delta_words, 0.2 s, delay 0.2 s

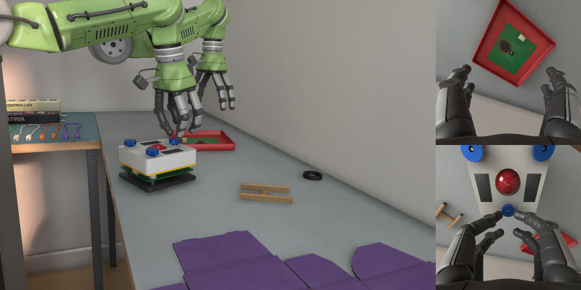R -76 164 740, 14 98 14, -71 0 71, 17, tips 18 -17 147, 18 17 146, -18 16 147, -18 -16 146. L -16 144 1032, 0 100 0, -70 0 72, 126, tips 18 73 147, 18 -73 147, -18 -73 147, -18 73 147. Base. Camera 270, 1 26 97, 100 -4 0

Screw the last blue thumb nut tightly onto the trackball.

R left 15 away 5 ccw 56 close 1t500500500i500500500r500501500 L right 0t500500500i500500500m500500500r500500500 B500500500
